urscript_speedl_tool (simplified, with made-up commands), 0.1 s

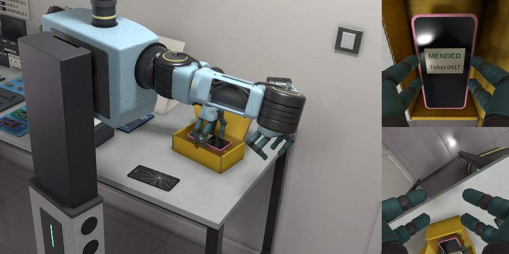R 271 821 1281, 0 100 0, -89 0 -46, 39, tips 19 -28 112, 19 27 112, -19 27 112, -19 -28 112. L 107 913 1529, 0 100 0, 65 0 76, 66, tips 19 40 131, 19 -42 131, -19 -41 131, -19 41 131. Base. Camera 986, 2 50 87, 100 -5 0

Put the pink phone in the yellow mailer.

right: speedl(in_tool([0.000, 0.000, 0.000, 0.00, 0.00, 0.00]), a=5)
right: rq_move(166)
right: set_thumb([0.000, 0.000, 0.000])
right: set_index([0.000, 0.000, 0.000])
right: set_middle([0.000, 0.000, 0.000])
right: set_ring([0.000, 0.000, 0.000])
left: speedl(in_tool([0.003, 0.004, 0.089, 0.00, 0.00, 0.00]), a=5)
left: rq_move(139)
left: set_thumb([0.000, 0.000, 0.000])
left: set_index([0.000, 0.000, 0.000])
left: set_middle([0.000, 0.000, 0.000])
left: set_ring([0.000, 0.000, 0.000])
set_base([0.000, 0.000, 0.00])
